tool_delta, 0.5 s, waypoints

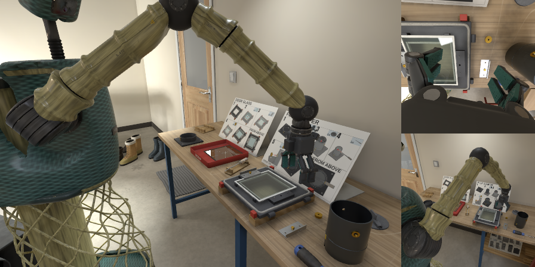R 315 413 703, 0 100 0, 16 0 -99, 104. Base. Camera 568, -2 33 94, 100 6 0

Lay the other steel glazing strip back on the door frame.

R474565525500501592500 B500500500
